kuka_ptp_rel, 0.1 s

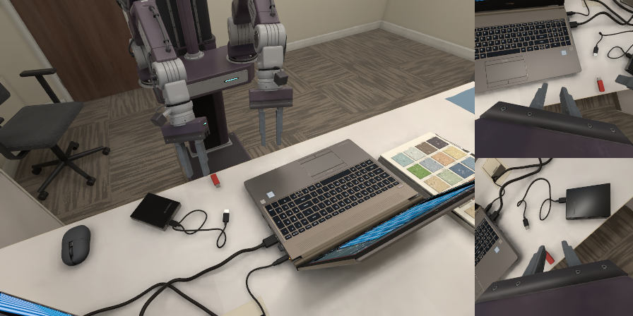R joints -3 34 97 -8 25 42, 568 -173 62, 41 -3 -91, -49 -85 -19, 39. L joints -13 37 83 7 36 -13, 581 48 96, 37 -16 -91, -38 -93 0, 31. Torso joints 498. Camera 1038 -205 555, -67 22 -71, 38 92 -8

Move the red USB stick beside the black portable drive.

R: PTP_REL {A1 -1.22, A2 -0.77, A3 2.61, A4 -2.06, A5 -3.22, A6 -4.16}
